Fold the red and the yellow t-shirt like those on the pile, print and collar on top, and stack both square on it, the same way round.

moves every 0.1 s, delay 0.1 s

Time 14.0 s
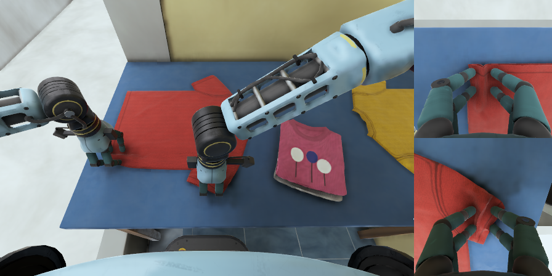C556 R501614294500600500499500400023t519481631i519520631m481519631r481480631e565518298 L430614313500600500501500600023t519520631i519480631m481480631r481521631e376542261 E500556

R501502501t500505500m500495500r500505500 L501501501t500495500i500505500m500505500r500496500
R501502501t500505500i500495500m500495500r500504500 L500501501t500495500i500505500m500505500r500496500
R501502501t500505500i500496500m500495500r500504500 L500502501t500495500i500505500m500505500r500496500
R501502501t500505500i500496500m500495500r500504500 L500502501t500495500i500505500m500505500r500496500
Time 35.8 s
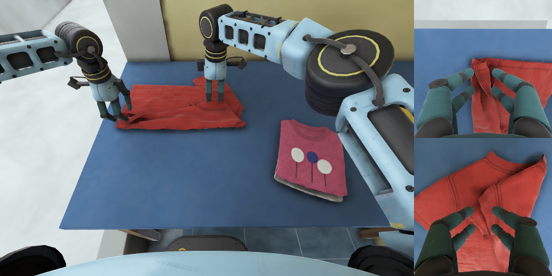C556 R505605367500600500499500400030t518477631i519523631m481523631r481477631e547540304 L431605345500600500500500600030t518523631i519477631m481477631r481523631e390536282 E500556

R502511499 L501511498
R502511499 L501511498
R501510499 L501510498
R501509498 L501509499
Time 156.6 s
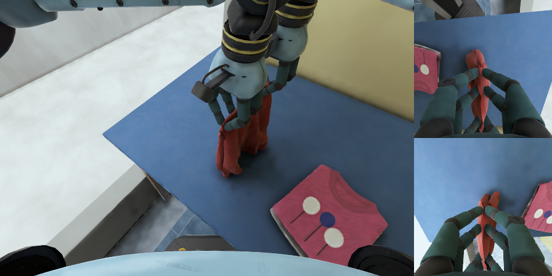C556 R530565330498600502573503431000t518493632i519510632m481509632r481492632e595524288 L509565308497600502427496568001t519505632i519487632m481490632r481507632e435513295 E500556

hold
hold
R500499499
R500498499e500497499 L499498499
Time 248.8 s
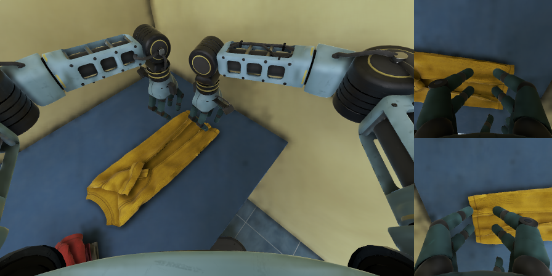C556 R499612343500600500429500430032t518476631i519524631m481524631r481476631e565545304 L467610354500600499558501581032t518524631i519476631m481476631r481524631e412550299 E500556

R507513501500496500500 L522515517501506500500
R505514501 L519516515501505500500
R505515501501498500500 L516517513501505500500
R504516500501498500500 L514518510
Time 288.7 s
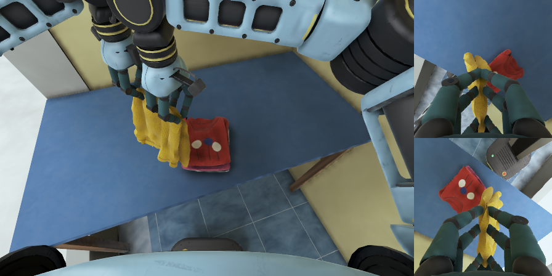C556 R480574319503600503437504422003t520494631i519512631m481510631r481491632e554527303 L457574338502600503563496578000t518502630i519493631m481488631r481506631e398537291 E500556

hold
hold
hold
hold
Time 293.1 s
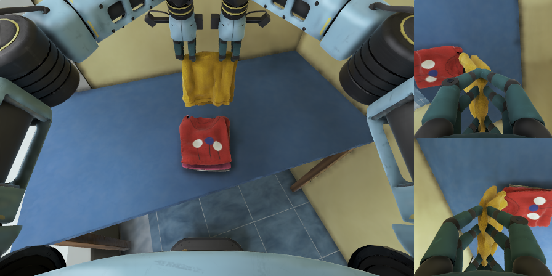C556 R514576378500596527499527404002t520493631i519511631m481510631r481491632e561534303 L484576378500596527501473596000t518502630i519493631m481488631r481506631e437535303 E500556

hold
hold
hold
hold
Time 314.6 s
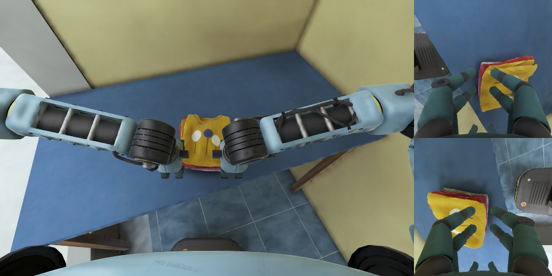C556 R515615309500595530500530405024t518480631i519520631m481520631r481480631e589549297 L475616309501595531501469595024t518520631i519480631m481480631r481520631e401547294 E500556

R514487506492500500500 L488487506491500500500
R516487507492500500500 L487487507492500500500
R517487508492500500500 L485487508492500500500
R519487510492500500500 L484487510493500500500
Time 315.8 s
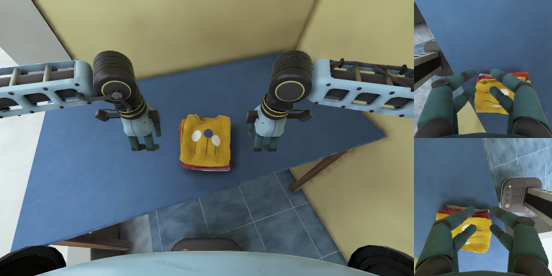C556 R536603319499600506500506400024t518480631i519520631m481520631r481480631e605544285 L458603320501600507501493600024t518520631i519480631m481480631r481520631e389543283 E500556

R530489515497500499500e510496489 L475488516
R521492511e507494492 L482491511499500501500
R512495505e502496497
hold
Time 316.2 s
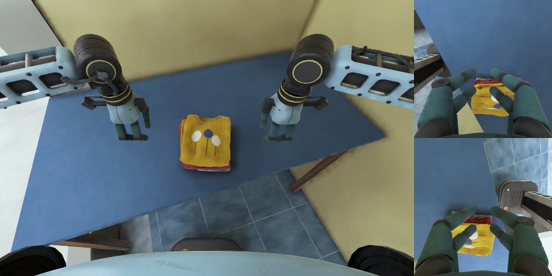C556 R544600324500600503500503400024t518480631i519520631m481520631r481480631e609543281 L450600325501600504501496600024t518520631i519480631m481480631r481520631e386542280 E500556

hold
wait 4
L500500500
hold
hold
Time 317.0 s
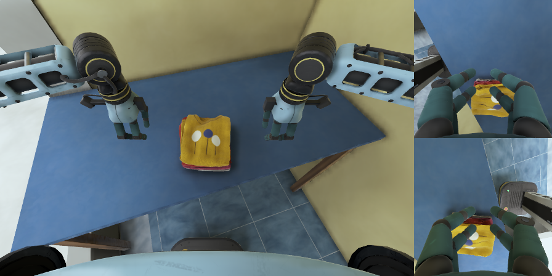C556 R545600324501600503500503400024t518480631i519520631m481520631r481480631e609543281 L450600325500600504502496600024t518520631i519480631m481480631r481520631e386542280 E500556

hold
hold
R500496499t500488500i500512500m500512500r500488500 L500496499t500512500i500487500m500488500r500512500
R500493499t500476500i500524500m500524500r500476500 L500493499t500524500i500476500m500476500r500524500
R500490499t500467500i500534500m500534500r500466500 L500490499t500533500i500466500m500466500r500534500
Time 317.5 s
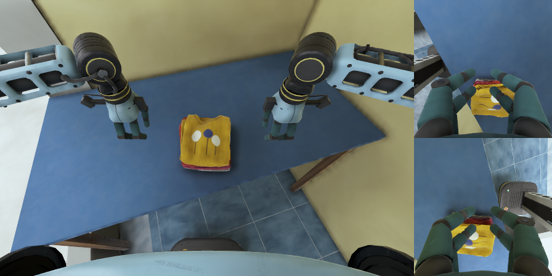C556 R545600324500600503500503400029t518477631i519522631m481522631r481478631e609543281 L450600325500600504502496600028t518523631i519478631m481478631r481522631e386542280 E500556

R500490499t500467500i500536499m500536499r500464499 L500490499t500533501i500464500m500463500r500537500
R500489499i500526499m500526499r500474499 L500490499t500522500i500474499m500474499r500526499
R500490499t500488499r500485499 L500490499t500512499
R500489499 L500489499
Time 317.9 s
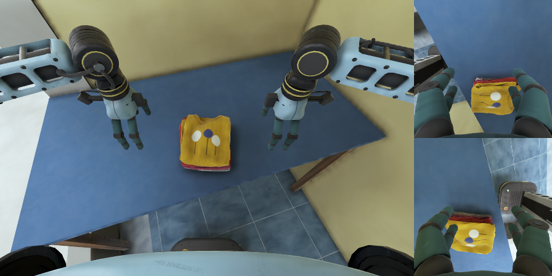C556 R545597324500600503500503400106t518438632i519560632m481560632r481440632e609542281 L450597325500600504502496600106t518561632i519440632m481439632r481561632e386541280 E500556

R500490499 L500489499
R500490499 L500489499
R500490499 L500490498
R500489499 L500490498
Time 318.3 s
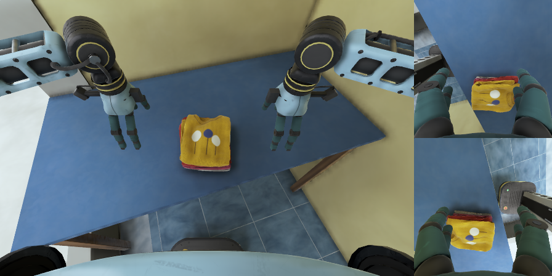C556 R545593324500600503500503400112t518434631i519566631m481566631r481434631e609541281 L450593325500600504502496600112t518565631i519435631m481435631r481565631e387540280 E500556

R500490499 L500490499
R499493499
L501496499
R500498499
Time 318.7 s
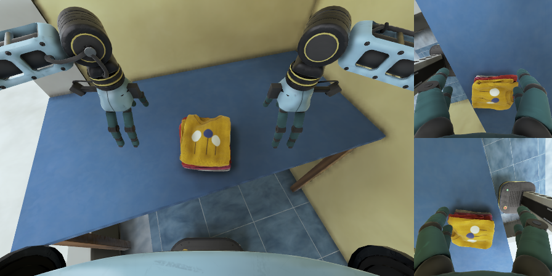C556 R545590324500600503500503400112t518434631i519566631m481566631r481434631e609540281 L450590325500600504502496600112t518565631i519435631m481435631r481565631e387539280 E500556

hold
L500499499
hold
hold
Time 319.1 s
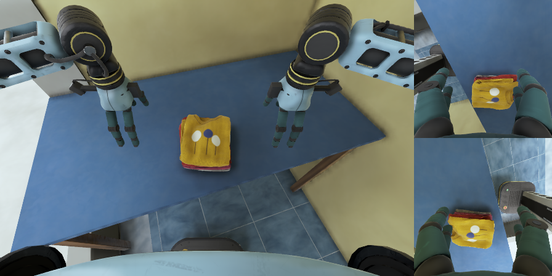C556 R545590324500600503500503400112t518434631i519566631m481566631r481434631e609540281 L450590325500600504502496600112t518565631i519435631m481435631r481565631e387539280 E500556

hold
hold
hold
hold
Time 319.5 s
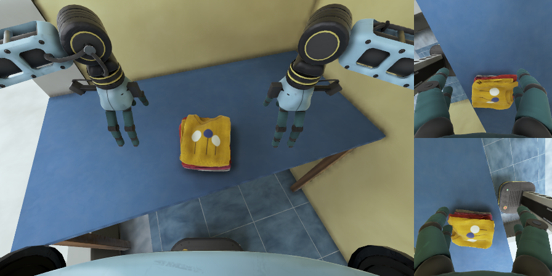C556 R545590324500600503500503400112t518434631i519566631m481566631r481434631e609540281 L450590325500600504502496600112t518565631i519435631m481435631r481565631e387539280 E500556

hold
hold
hold
hold
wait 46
done
